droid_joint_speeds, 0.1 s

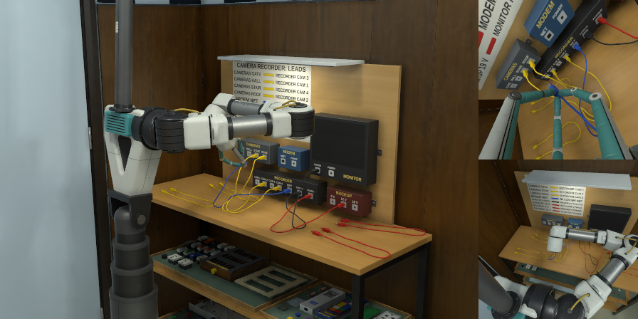R joints 97 37 -87 132 -129 82 80, 520 9 175, 67 22 -71, -67 -21 -71, 7, tips 0 -14 200, 7 3 199, -8 3 199. Torso joints 304. Base. Camera -1025 -1635 717, 66 71 -23, 73 -68 -1

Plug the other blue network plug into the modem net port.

[0.00, 0.05, -0.02, -0.29, -0.05, 0.27, 0.21, 1.00, 0.000, 0.000, 0.000, 0.000, 0.000, 0.000, 0.000, 0.000, 0.000, 0.004, 0.000, 0.000, 0.00]
